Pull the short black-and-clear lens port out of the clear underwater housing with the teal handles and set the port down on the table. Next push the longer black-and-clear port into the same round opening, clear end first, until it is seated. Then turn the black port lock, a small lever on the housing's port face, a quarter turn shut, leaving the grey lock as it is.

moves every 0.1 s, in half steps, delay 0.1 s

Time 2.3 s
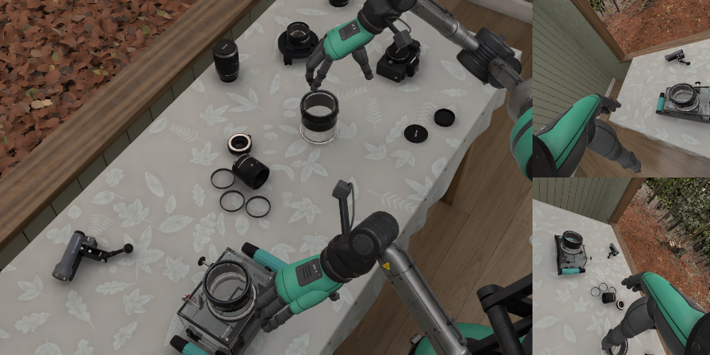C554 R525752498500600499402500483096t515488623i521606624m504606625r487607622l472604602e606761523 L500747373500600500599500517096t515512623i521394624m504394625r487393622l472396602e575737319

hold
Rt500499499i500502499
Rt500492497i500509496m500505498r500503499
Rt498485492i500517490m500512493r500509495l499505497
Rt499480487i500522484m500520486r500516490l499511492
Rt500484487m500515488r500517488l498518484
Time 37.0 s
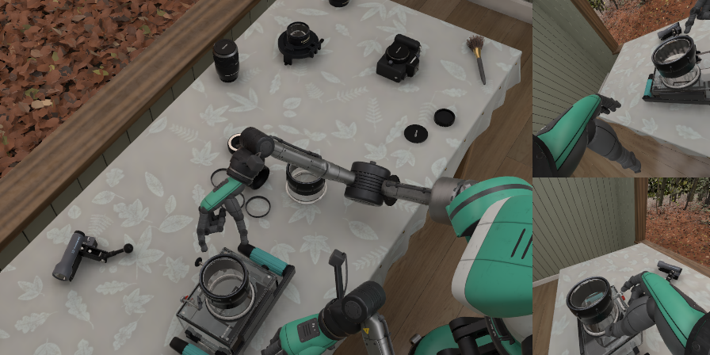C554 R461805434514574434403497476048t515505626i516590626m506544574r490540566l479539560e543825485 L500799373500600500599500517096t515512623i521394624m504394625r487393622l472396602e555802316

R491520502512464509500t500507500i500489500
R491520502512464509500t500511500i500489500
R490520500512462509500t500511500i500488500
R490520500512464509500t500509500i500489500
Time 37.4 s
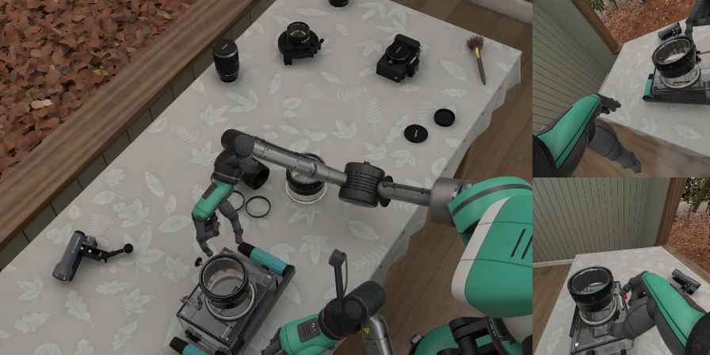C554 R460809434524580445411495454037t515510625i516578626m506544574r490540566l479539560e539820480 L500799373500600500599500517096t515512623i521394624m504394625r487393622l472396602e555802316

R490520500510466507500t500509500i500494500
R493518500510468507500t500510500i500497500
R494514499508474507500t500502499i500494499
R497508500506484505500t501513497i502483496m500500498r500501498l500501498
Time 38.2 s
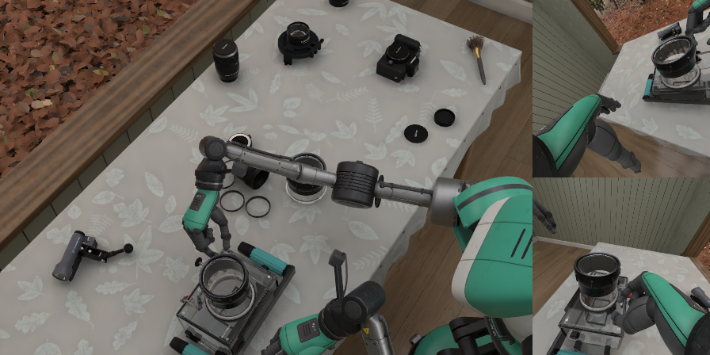C554 R458815435533587464433495426007t515530623i516560624m506544573r490540565l479539559e533806471 L500799373500600500599500517096t515512623i521394624m504394625r487393622l472396602e555802316

hold
hold
hold
hold
R501512494
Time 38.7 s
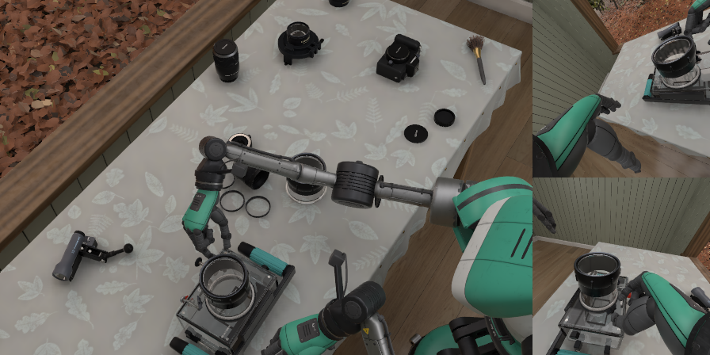C554 R458815435533587464432495426014t515526624i515567625m506544574r490540566l479539559e533806471 L500799373500600500599500517096t515512623i521394624m504394625r487393622l472396602e555802316

R501526487
R501530484
R502526486
R506524488
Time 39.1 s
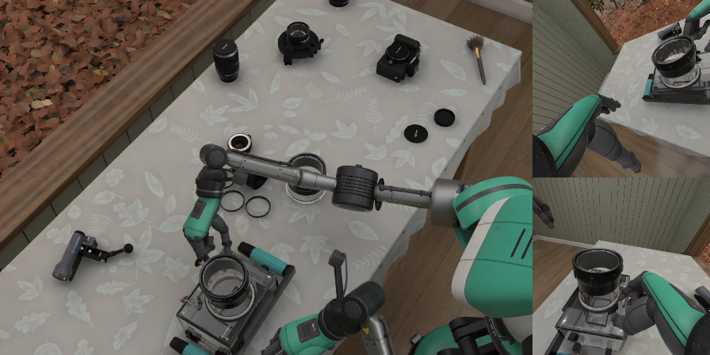C554 R458819433533587464433495426015t515526624i515567625m506544574r490540566l479539559e534810471 L500799373500600500599500517096t515512623i521394624m504394625r487393622l472396602e555802316

R507520492
R505514496
R503506498
hold
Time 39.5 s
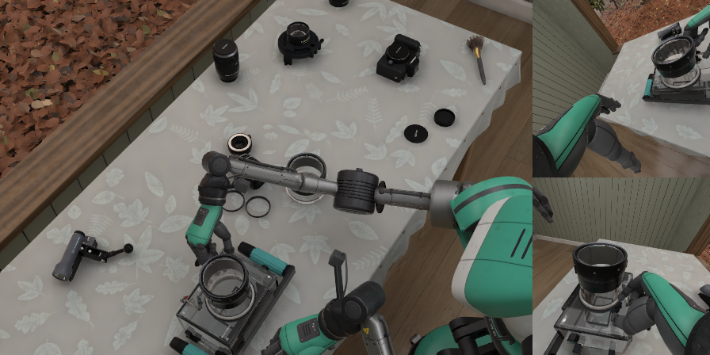C554 R459824431533587464433495426015t515526624i515567625m506544574r490540566l479539559e534815472 L500799373500600500599500517096t515512623i521394624m504394625r487393622l472396602e555802316

hold
R500500500
hold
Rt500503500i500497500
Rt500505500i500495500
R502498499i500494500
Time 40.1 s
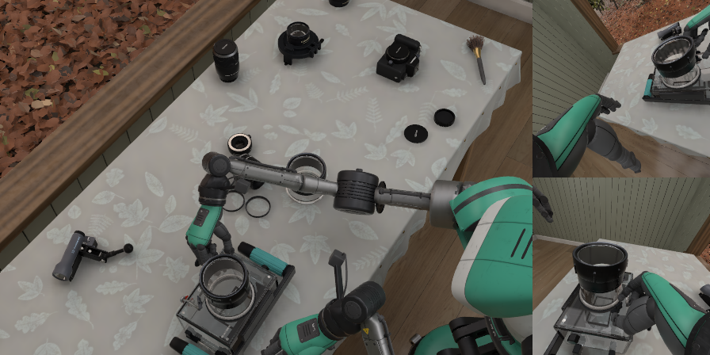C554 R459824431533587464433495426013t515527624i515566626m506544574r490540566l479539559e534815472 L500799373500600500599500517096t515512623i521394624m504394625r487393622l472396602e555802316

Rt500504500i500494500
Rt500504500i501494500
Ri501494500
Rt500504500i500499500
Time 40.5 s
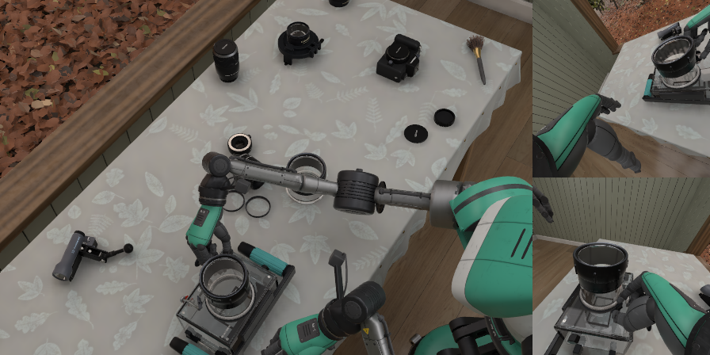C554 R459824431533587464433495426005t515532624i516560626m506544574r490540566l479539559e534815472 L500799373500600500599500517096t515512623i521394624m504394625r487393622l472396602e555802316

Rt501505500
Rt501506500i500500499
Rt500506499
Rt500507499
Rt500507499
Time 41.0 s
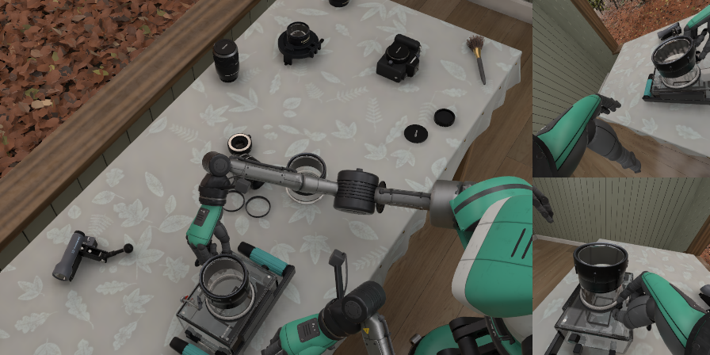C554 R459824431533587464433495426003t515534625i516560626m506544574r490540566l479539559e534815472 L500799373500600500599500517096t515512623i521394624m504394625r487393622l472396602e555802316

hold
R500502500500506500500t501508499
R500502500502516499500t501508497i501493498
R500502500502526499500t502520492i503482493m500500497r500500498l500500498
R501502502502532499500t503530486i505472487r500500497
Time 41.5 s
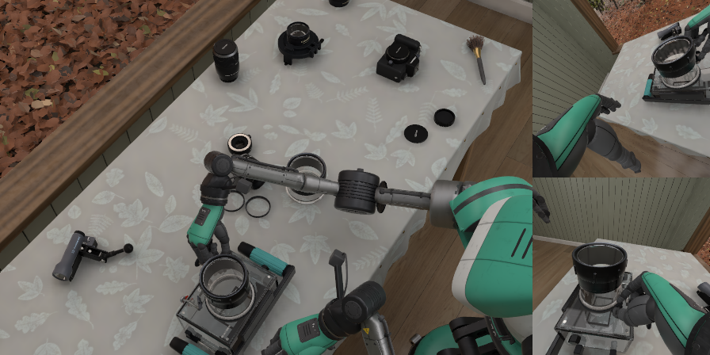C554 R459824431532587462429496430000t515537625i516560626m506544574r490540566l479539559e535817473 L500799373500600500599500517096t515512623i521394624m504394625r487393622l472396602e555802316

R501500502499536498500t503532484i505473486m500500497l501500497
R501498502499538498500t504526488i504478490m500500497r500500497
R503498500500540500500t504527487i504478489m500500497r500500497l501501498
R503498500500540500500t504528486i504476488m500500497l501501498
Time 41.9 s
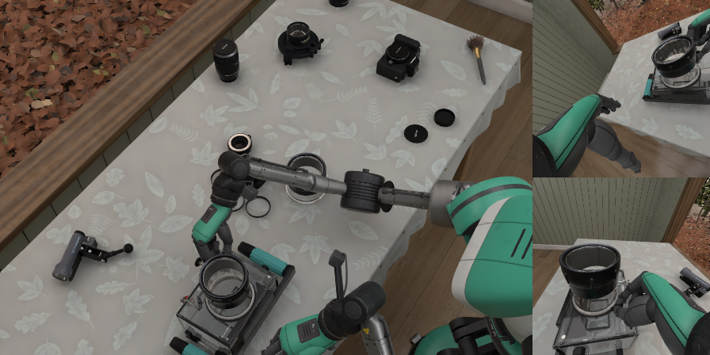C554 R459824431524587457416497446000t514541624i517554624m506544571r490540563l479539557e540825479 L500799373500600500599500517096t515512623i521394624m504394625r487393622l472396602e555802316

R502498503499538498500t505529486m500500497r500500497l500500498e523522531
R501498502499538498500m500500497l500500498
R503498500499540498500
R503498500499540498500m500500497r500501497l500501498
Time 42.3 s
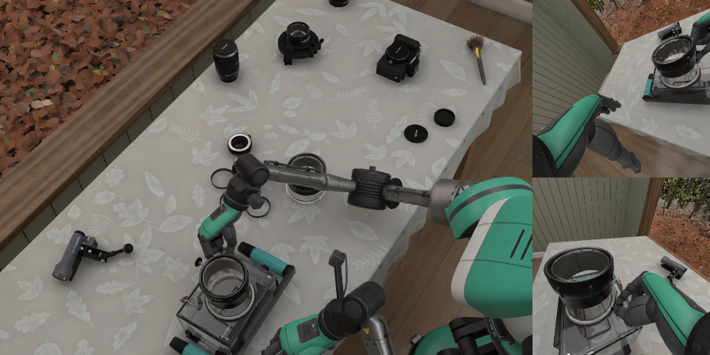C554 R459824431511586451403497475000t515541624i518554624m506544567r490540560l479540554e544830485 L500799373500600500599500517096t515512623i521394624m504394625r487393622l472396602e554803316

R503498500497538500500
R501498502498538501500
R501498502500538500500m500501498r499501499l500501499
R503498500499540498500
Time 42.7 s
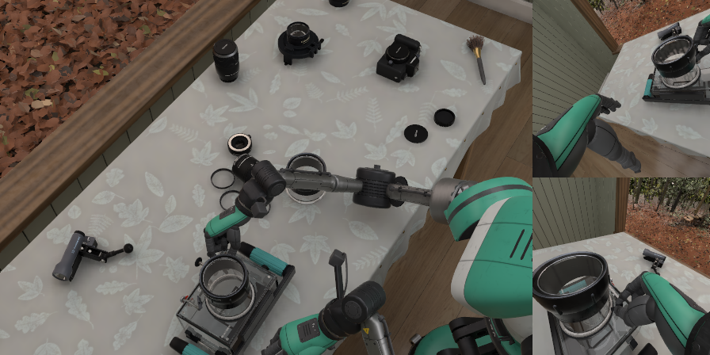C554 R460824431497585448400497502000t514541624i518554624m506544564r490541557l479541552e548833488 L500799373500600500599500517096t515512623i521394624m504394625r487393622l472396602e554803316

R503498500497540500500
R501498502498540501500r500501499l500500499
R501498502498538501500
R501498502497538500500
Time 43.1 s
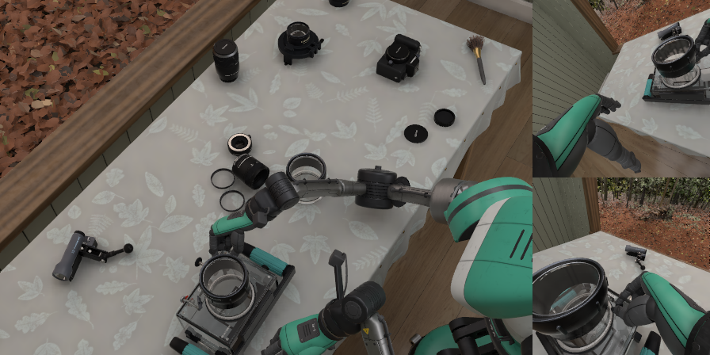C554 R460824431482585450405498530000t514541624i518554624m506545562r490542556l478542551e549835488 L500799373500600500599500517096t515512623i521394624m504394625r487393622l472396602e554803316

R501500502497538500500
R501500502497534500500t507529485r500501500
R501500502500528500500
R498500501500520500500
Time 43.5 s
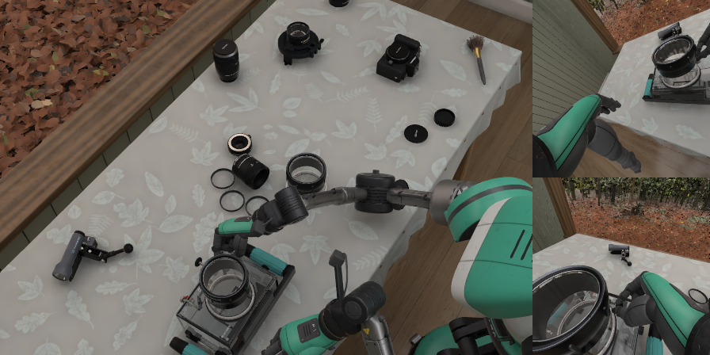C554 R460824431470583453415499553000t513541623i518554624m506545562r490543556l478542551e548836486 L500799373500600500599500517096t515512623i521394624m504394625r487393622l472396602e554803316

R497500502500512500500t510528486i504476487 L500500500
hold
R498502504
hold
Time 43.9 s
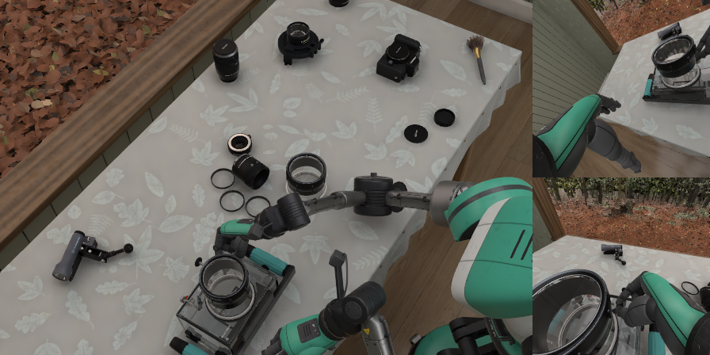C554 R460823430466583456420500560000t511541623i516555625m506545562r490543556l478542551e547836484 L500799373500600500599500517096t515512623i521394624m504394625r487393622l472396602e554803316

Rt510521491i504481491
R498500504t503507498i501493498
Rt500499500i500501500
R498498504t500499500
R499496506t501499500i500502500
R506486508t501499500i500502500
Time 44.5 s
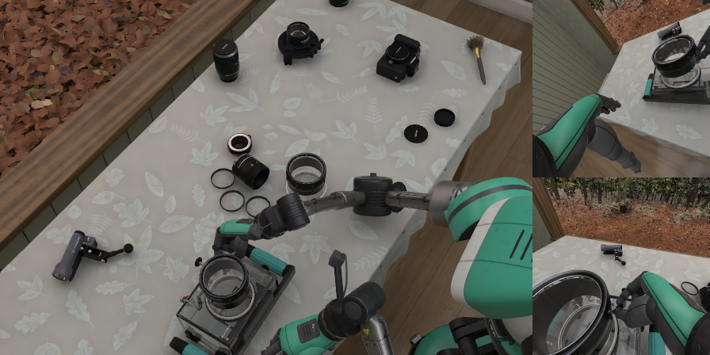C554 R460823431466583456420499560000t510538624i516557625m506545562r490543556l478542551e547836484 L500799373500600500599500517096t515512623i521394624m504394625r487393622l472396602e554803316

R511474512500500500500t501494500i499506500m500500502r500499501l500499501
R519460519500498500500t503487500i499513499r500500503
R522448523t503482500i499518499m500499507r500499505l501498505
R523428528i499512500m500499504r500497505l501499504e489466513
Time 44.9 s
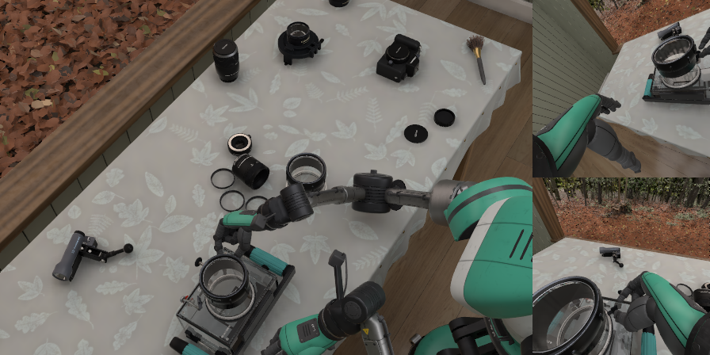C554 R462817434466583456420499560011t512530624i515566625m506545564r490543558l478541552e546834485 L500799373500600500599500517096t515512623i521394624m504394625r487393622l472396602e554803316

R523412528t502492501i500504501m500499508r500498506l501498504e483454507
R521404525r500500503l501499505e479448498
R516408518m500500505r500501503 L501498502
R511428512r500500502
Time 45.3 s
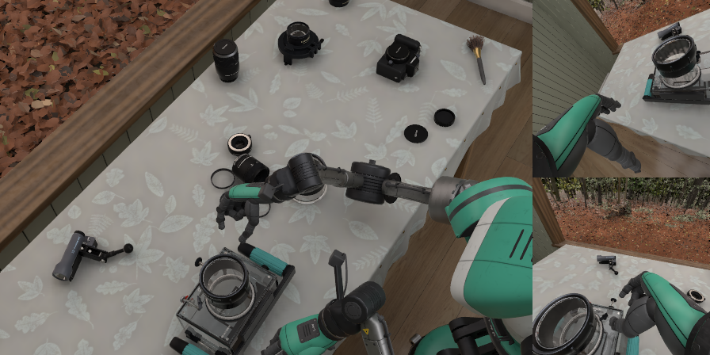C554 R467799439466583456420499560025t515519625i515574625m506543573r490541564l479538558e543826486 L500799373500600500599500517096t515512623i521394624m504394625r487393622l472396602e554803316

R507452510
R504474505r500499501
R501486502
R502494499498500501500
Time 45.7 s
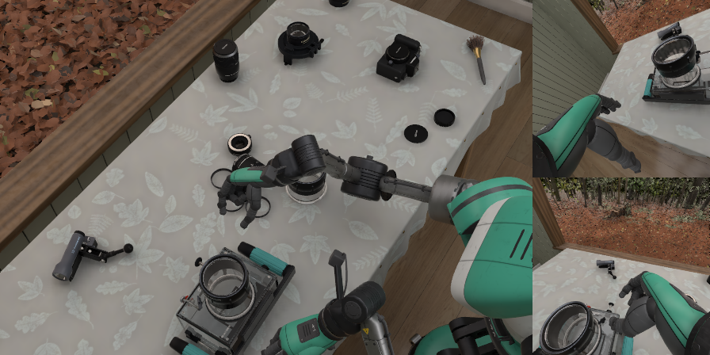C554 R468790441466583456420499560025t515519625i515574626m506544574r490540566l479539560e540819485 L500799373500600500599500517096t515512623i521394624m504394625r487393622l472396602e554803316

hold
hold
hold
hold
